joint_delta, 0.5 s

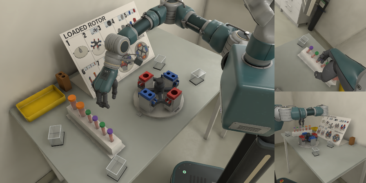R joints 96 40 -96 105 100 -50 -10, 507 10 949, -2 0 -100, 31 95 -1, 36, tips 15 21 124, 24 72 126, 6 72 126, -10 40 66, -21 39 59. Torso joints 640. Base. Camera 263 551 1583, 17 -69 -71, -97 -23 -1

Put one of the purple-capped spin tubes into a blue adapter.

R483377499356524509453500t500500500i500500500m500500500r500500500l500500500 T496 B500500500
